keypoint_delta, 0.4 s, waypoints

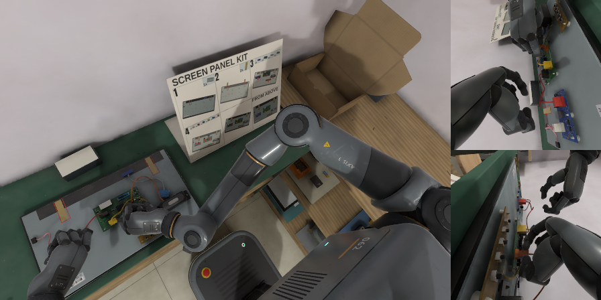R -141 690 128, -47 61 64, -88 -28 -39, 3, tips 16 31 107, 25 56 110, 6 45 64, -14 42 57. L -269 635 33, -56 66 50, -51 19 -84, 12, tips 17 -26 108, 26 -67 109, 6 -43 75, -13 -40 67. Base. Camera 733, 16 89 43, 98 -18 0

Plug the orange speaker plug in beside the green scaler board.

R499504501498500498506502502t503512495i499487492m500500500r500500501 L499500500498502496503500504t500500500i500500501m500500500r500500500 B500500500
